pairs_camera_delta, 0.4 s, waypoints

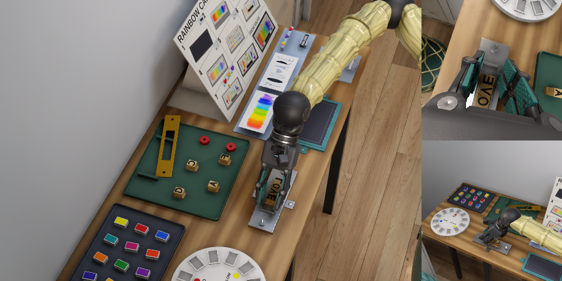R 146 140 1725, -19 93 32, -93 -28 26, 36. Camera 1472, -3 -64 -77

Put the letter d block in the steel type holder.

position x=-9 y=-19 z=-21 rotation rx=+0.6 ry=+3.9 rz=+4.5
